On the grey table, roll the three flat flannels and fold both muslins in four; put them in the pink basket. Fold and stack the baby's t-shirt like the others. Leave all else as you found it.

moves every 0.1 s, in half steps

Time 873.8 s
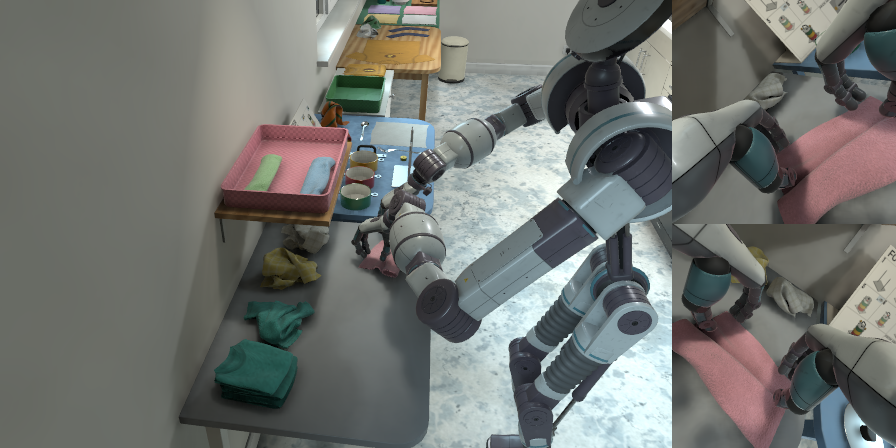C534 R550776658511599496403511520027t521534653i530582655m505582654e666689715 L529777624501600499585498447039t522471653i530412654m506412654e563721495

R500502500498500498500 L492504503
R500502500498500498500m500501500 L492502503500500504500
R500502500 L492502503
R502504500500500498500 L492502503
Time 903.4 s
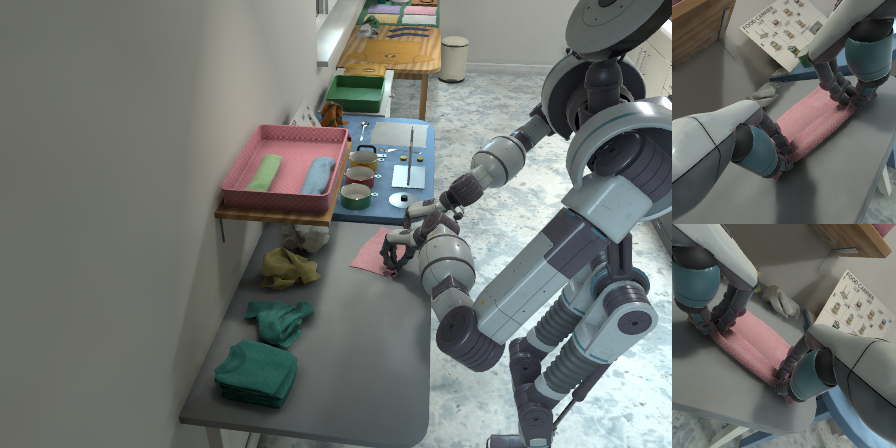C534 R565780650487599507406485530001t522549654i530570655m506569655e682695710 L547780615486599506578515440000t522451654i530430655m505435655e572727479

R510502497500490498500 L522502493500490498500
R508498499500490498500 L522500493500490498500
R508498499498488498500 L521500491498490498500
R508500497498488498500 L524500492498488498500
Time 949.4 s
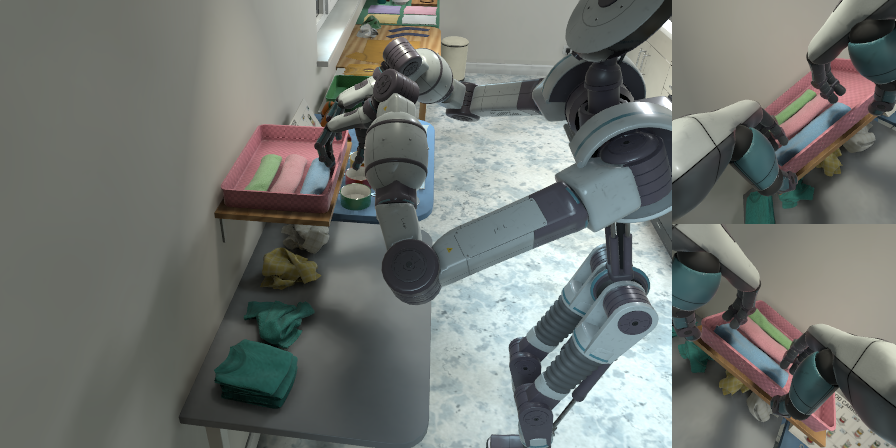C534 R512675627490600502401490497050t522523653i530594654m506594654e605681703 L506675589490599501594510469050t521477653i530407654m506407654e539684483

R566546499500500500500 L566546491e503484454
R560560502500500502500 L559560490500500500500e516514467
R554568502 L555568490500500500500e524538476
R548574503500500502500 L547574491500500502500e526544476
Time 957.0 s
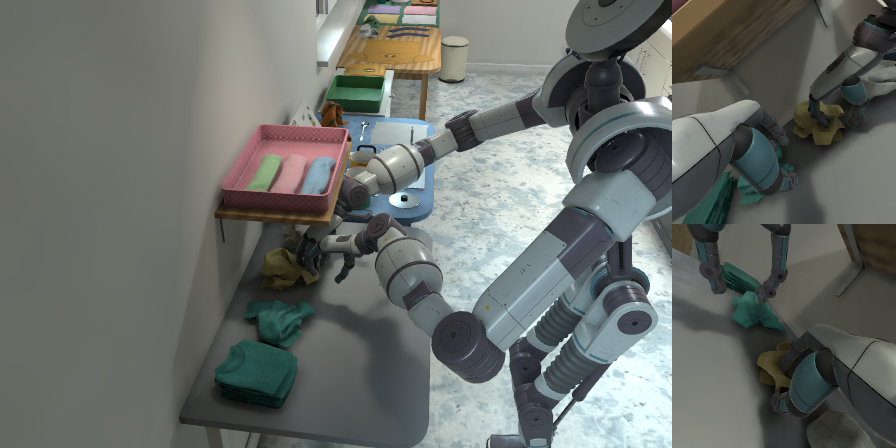C534 R481780616480597486422476442041t522527653i530589655m506589655e606701691 L492759579473596504591527469050t521477653i530407654m506407654e565711457

R500506500
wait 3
Rm500499500
Rt500504500i500496500m500496500
Ri500495500m500495500
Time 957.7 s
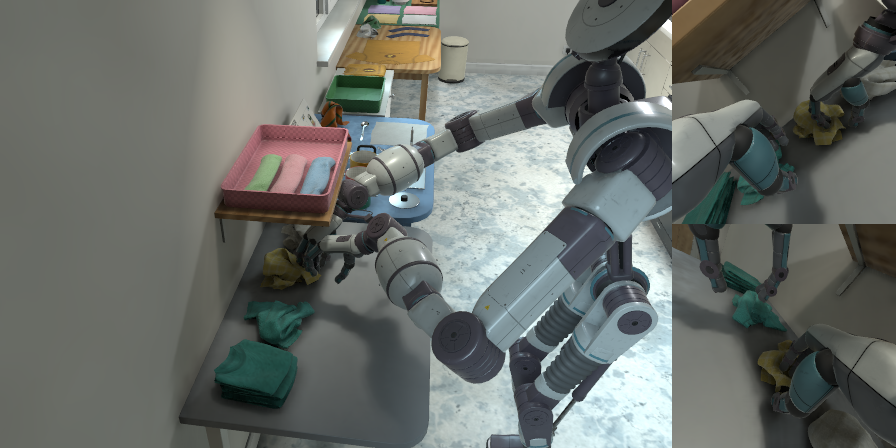C534 R481781616480597486422476442039t522528653i530588655m506588655e606701691 L492760579473596504591527469050t521477653i530407654m506407654e565711457

Rt500504500i500495500m500495500
Rt500504500i500495500m500495500
Ri500495500m500495500
Rt499504500i500495500m500495500
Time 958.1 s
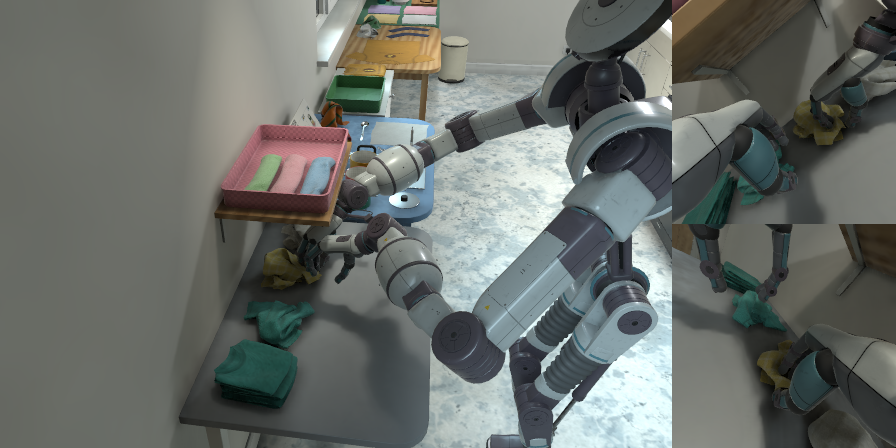C534 R481781616480597486422476442027t522533653i530581655m506581655e606701691 L492760579473596504591527469050t521477653i530407654m506407654e565711457

Rt499504500i500495500m500495500
Rt500504500i500495500m500495500
Rt500504500i500495500m500495500
Rt500504500i500495500m500495500
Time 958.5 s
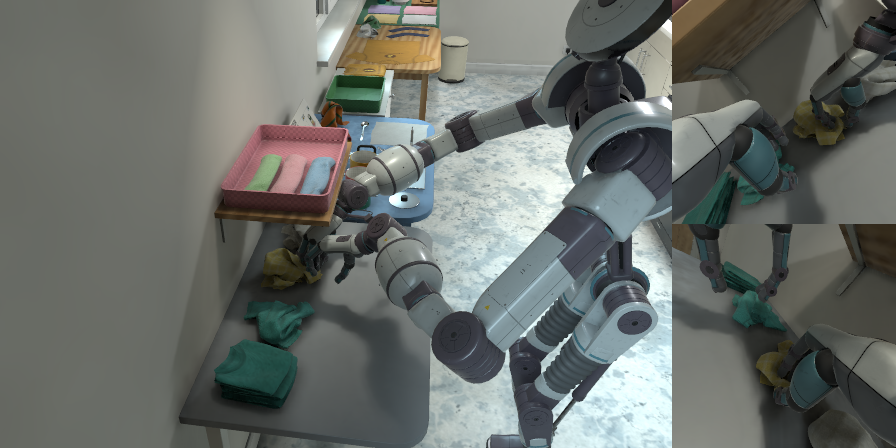C534 R481781616480597486422476442016t521538653i530575655m506575655e606701691 L492760579473596504591527469050t521477653i530407654m506407654e565711457

Rt500504500i500495500m500495500
Rt500504500i500494500m500495500
Rt500505500i500494500m500494500
Rt500505500i500494500m500494500
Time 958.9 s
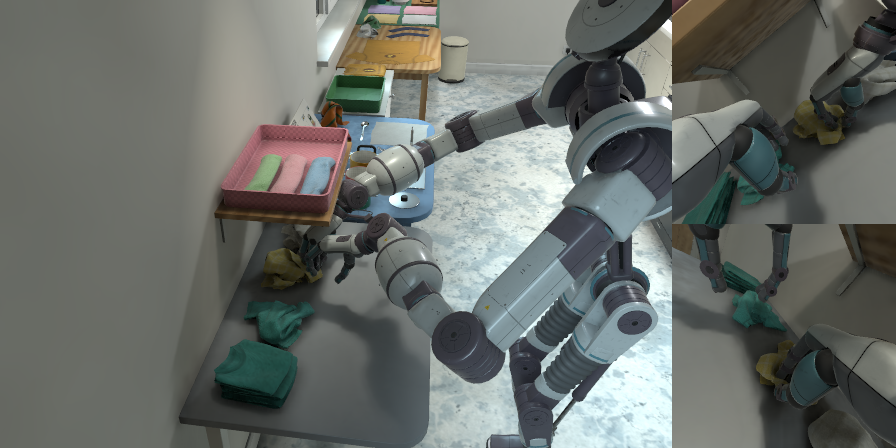C534 R481781616480597486422476442006t522542653i530569655m506568655e606701691 L492760579473596504591527469050t521477653i530407654m506407654e565711457

Rt500505500i500494500m500494500
Rt500505500i500493499m500494499
Rt499506500
Rt500504499m500497499
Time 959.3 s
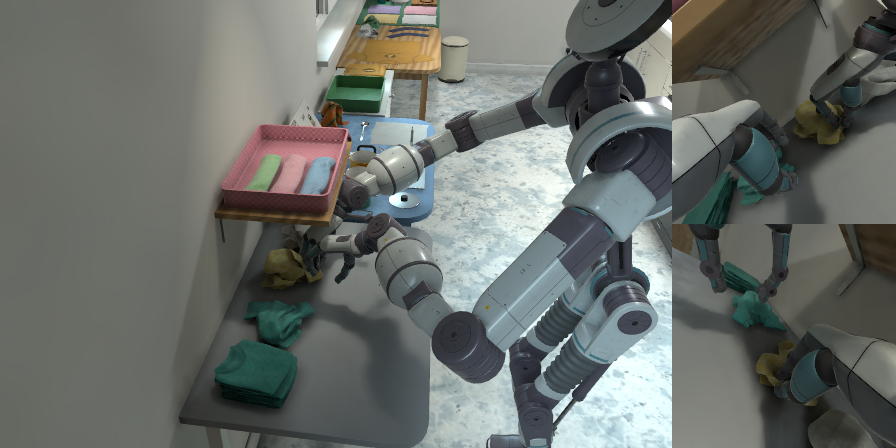C534 R481781616480597486422476442000t522545655i530564655m506564656e606701691 L492759579473596504591527469050t521477653i530407654m506407654e565711457

Rt500509497i500493498m500496498
Rt501513496i499491497m500494497
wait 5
R504496504
R511490507
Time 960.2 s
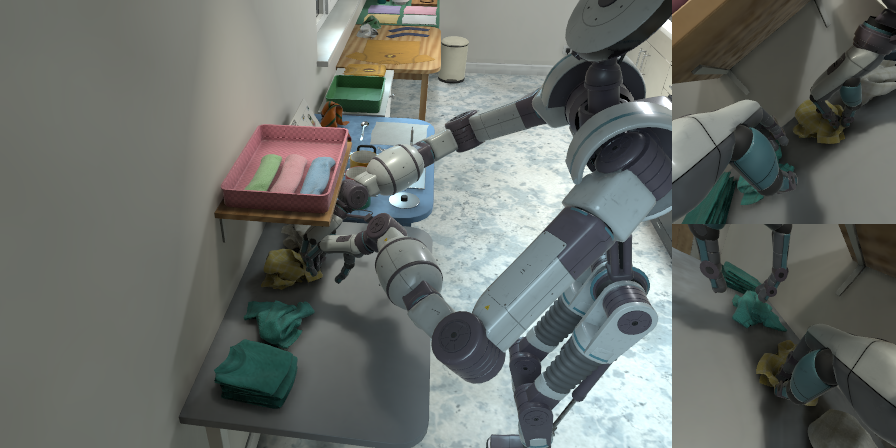C534 R481781616480597486422476442000t521544654i530563655m505562655e607701691 L492760579473596504591527469050t521477653i530407654m506407654e565711457

R513486509498500502500
R513486509
R511488509498500502500
R511488509
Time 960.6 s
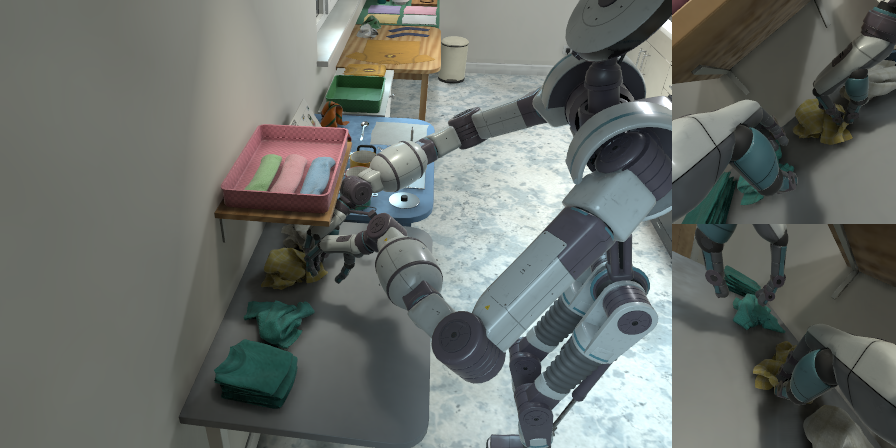C534 R484778618479597485423474442000t521544654i530563655m505562655e610700694 L492759579473596504591527469050t521477653i530407654m506407654e565711457

R511488509498500502500
R513488509
R523488512498502502500
R531486516
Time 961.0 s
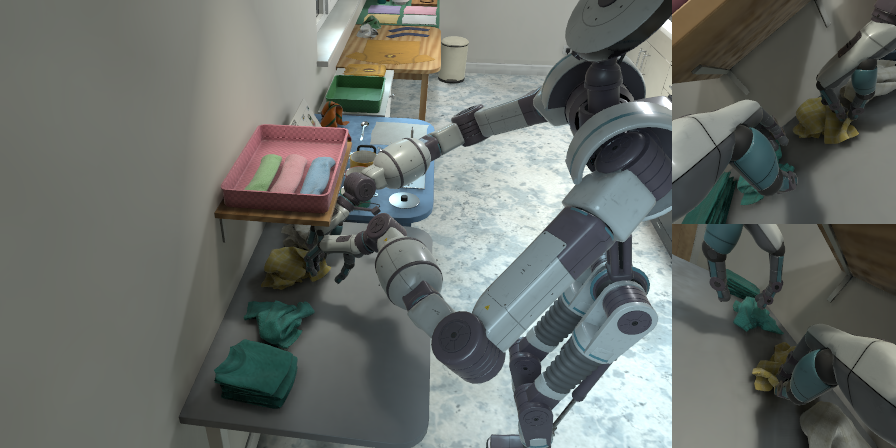C534 R486775620478596484423473443000t521544654i530563655m505562655e613699697 L492760579473596504591527469050t521477653i530407654m506407654e565711457

R537486517498504502500
R537484517498504502500
R537488517498504502500
R537486517
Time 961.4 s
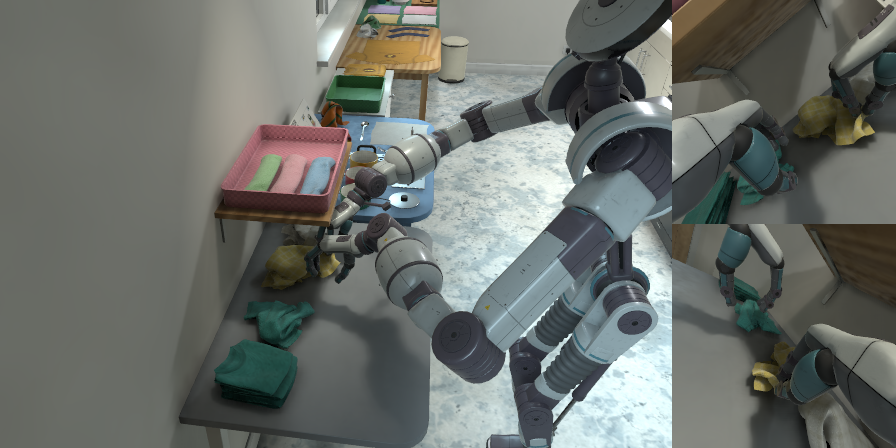C534 R494772624476596484422471445000t521544654i530563655m505562655e621697702 L492759579473596504591527469050t521477653i530407654m506407654e565711457

R537488515498504502500
R533488516
R523494510498502500500
hold
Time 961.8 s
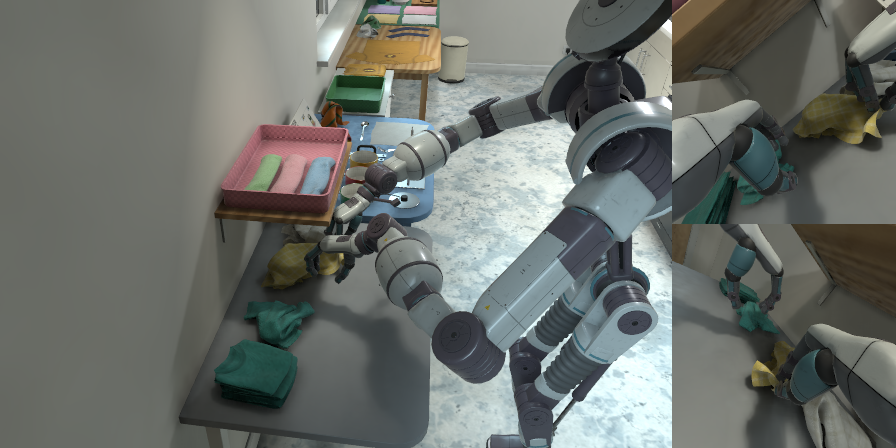C534 R500770627474595484421469447000t521544654i530563655m505562655e629695706 L492759579473596504591527469050t521477653i530407654m506407654e565711457

hold
hold
R500500500
hold
